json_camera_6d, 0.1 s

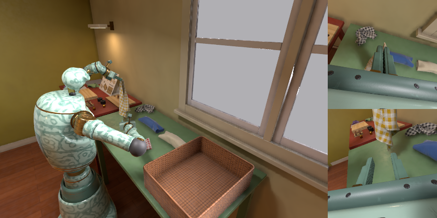R -294 93 1350, -35 -26 90, 94 -15 32, 36. L -352 -240 1421, 60 28 75, 67 32 -66, 2. Base. Camera 819, 0 -90 -43
{"right": {"position": [-0.294, 0.093, 1.350], "rotation": [-0.049, -0.955, -0.292, 0.936, -0.146, 0.320], "gripper": 0.036}, "left": {"position": [-0.352, -0.240, 1.421], "rotation": [0.430, -0.903, -0.006, 0.673, 0.325, -0.665], "gripper": 0.002}, "base": [0.000, 0.000, 0.000]}

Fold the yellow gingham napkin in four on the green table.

{"right": {"position": [-0.294, 0.085, 1.358], "rotation": [-0.045, -0.955, -0.294, 0.958, -0.124, 0.257], "gripper": 0.036}, "left": {"position": [-0.346, -0.244, 1.423], "rotation": [0.396, -0.918, 0.028, 0.735, 0.298, -0.609], "gripper": 0.000}, "base": [0.000, 0.000, 0.000]}
